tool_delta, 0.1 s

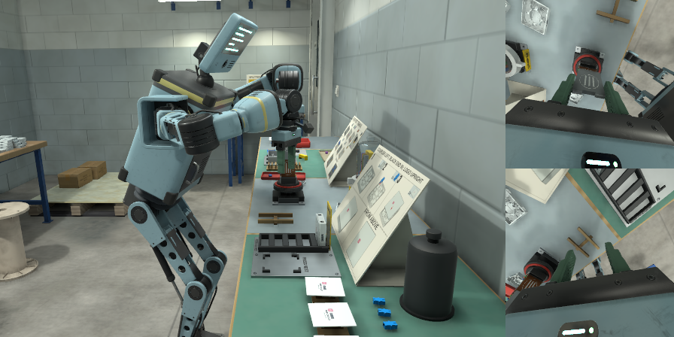R 102 302 1217, 0 100 0, -54 0 -84, 56. L 129 248 1452, 0 100 0, -100 0 5, 53. Base. Camera 506, 0 24 97, 100 1 0

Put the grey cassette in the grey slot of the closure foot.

R500500500 L499500537500500500490 B500500500
